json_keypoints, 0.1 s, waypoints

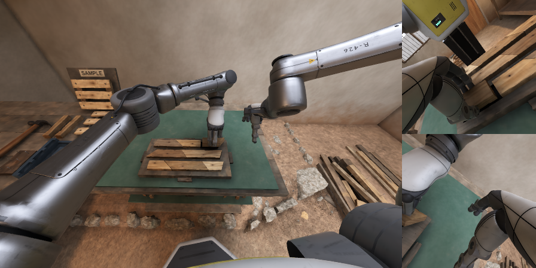R 505 -277 141, 0 0 -100, 98 -19 0, 104, tips 9 -10 133, 26 112 135, 7 112 135, -11 43 71. L 531 -130 70, -15 -1 -99, 97 -19 -15, 34, tips 14 -25 134, 26 -75 135, 7 -74 135, -11 -47 60. Base. Head -9 45. Camera 136 -16 524, 69 -11 -71, -16 -99 0
{"right": {"points": [504.6, -276.9, 260.5, 444.0, -265.0, 140.4, 565.5, -288.6, 140.6], "thumb": [8.8, -10.0, 133.0], "index": [26.0, 112.4, 134.9], "middle": [7.3, 112.5, 134.8], "ring": [-10.6, 43.4, 71.0]}, "left": {"points": [549.0, -129.7, 189.1, 556.7, -135.6, 66.5, 504.6, -125.2, 74.5], "thumb": [14.3, -24.5, 134.0], "index": [25.9, -74.6, 135.0], "middle": [7.0, -74.4, 135.3], "ring": [-10.7, -46.6, 60.4]}, "base": [0.0, 0.0, 0.000], "head": [-0.161, 0.791]}

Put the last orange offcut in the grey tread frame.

{"right": {"points": [504.4, -276.2, 260.6, 444.1, -264.2, 140.4, 565.4, -288.6, 140.8], "thumb": [8.4, -10.2, 133.3], "index": [25.9, 112.4, 134.9], "middle": [7.3, 112.5, 134.7], "ring": [-10.7, 44.1, 70.5]}, "left": {"points": [550.9, -121.5, 183.2, 550.5, -128.1, 61.7, 511.4, -120.5, 68.1], "thumb": [15.4, -59.8, 121.8], "index": [23.2, -58.0, 130.1], "middle": [5.6, -55.5, 128.1], "ring": [-10.7, -46.7, 60.5]}, "base": [0.1, -0.2, 0.000], "head": [-0.145, 0.790]}
